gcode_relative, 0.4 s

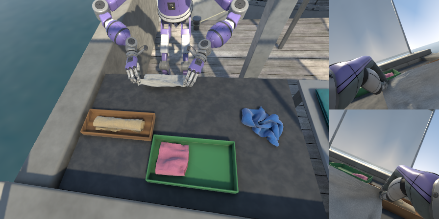R 697 -105 930, 59 28 -76, 79 1 62, 0, tips 14 42 125, 20 51 126, 4 49 125, -12 47 122. L 697 157 928, 57 -37 -73, -79 0 -62, 0, tips 14 -46 122, 19 -54 125, 5 -55 124, -13 -50 122. Base. Camera 1300 208 1647, -51 -17 -85, -15 98 -11

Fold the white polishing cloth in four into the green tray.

T1 G91 G1 X11.8 Y0.2 Z-3.0 A0.1 B-0.5 C0.0 S0.0
T2 G91 G1 X11.5 Y0.9 Z-2.6 A-0.2 B-0.3 C0.0 S0.0
